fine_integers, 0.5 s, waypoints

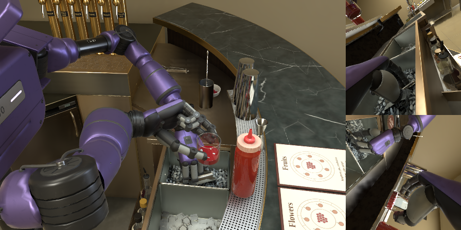R 750 149 1170, 91 -22 -36, 24 97 0, 74, tips 27 29 218, 42 129 220, 11 129 219, -18 75 98, -39 73 89. L 657 367 752, 5 -12 -99, -43 89 -13, 19, tips 26 -59 218, 42 -103 220, 11 -105 219, -17 -71 115, -37 -68 104. Camera 790 -718 1926, -14 80 -59, 99 15 -3
74973,14851,116963,2352,19267,-1622,7375,2679,2910,21758,4220,12923,21951,1119,12887,21904,-1794,7487,9813,-3875,7305,8922,65677,36672,75181,-6950,30330,-1991,1853,2634,-5897,21771,4180,-10262,22000,1080,-10477,21949,-1712,-7051,11534,-3749,-6840,10428

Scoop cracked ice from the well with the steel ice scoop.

74955,14851,117020,2351,19259,-1626,5899,2755,6007,21162,4036,11427,21650,1043,11401,21502,-1838,7548,9770,-3760,7242,8976,65654,36718,75168,-6950,30328,-1992,0,2624,-6254,21722,4125,-9451,21943,1082,-9892,21877,-1716,-7089,11502,-3659,-6778,10451
